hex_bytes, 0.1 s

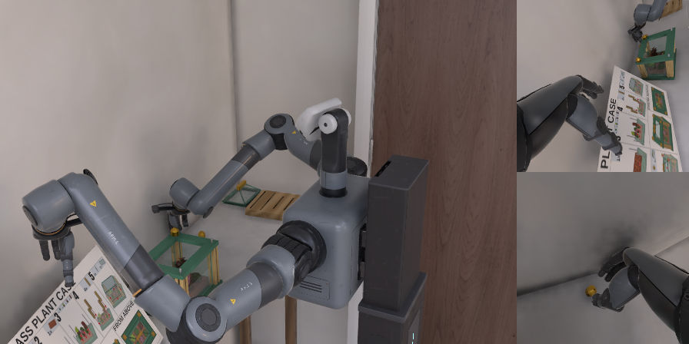R -285 957 1746, 0 100 -1, -30 1 95, 36, tips 17 21 123, 26 73 125, 6 73 125, -13 40 67. L -422 682 1122, 0 100 1, 37 1 -93, 96, tips 17 13 122, 29 -106 123, 6 -107 125, -18 -107 121. Camera 1015, -1 39 92, 100 3 0

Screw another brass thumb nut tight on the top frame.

8008008008008008009ED800800800800800800800800800800800800800800800800800800000800800800800800800800800800800800800
